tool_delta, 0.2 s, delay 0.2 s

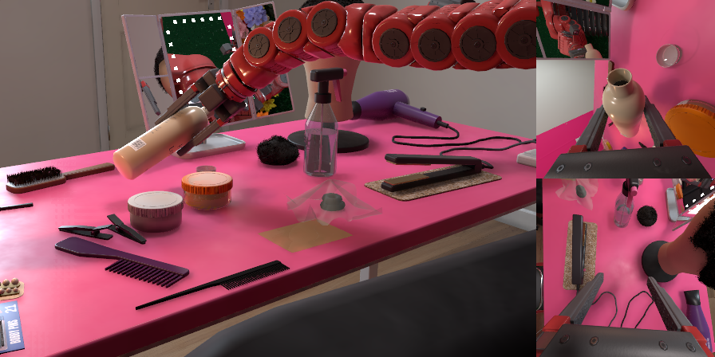R 321 147 1305, -42 90 -9, -48 -14 87, 80. L -162 263 1079, -72 66 21, 62 75 -23, 53. Camera 1111, 0 30 95, 100 -2 0

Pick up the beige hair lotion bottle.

R500500500 L511525547510496516490
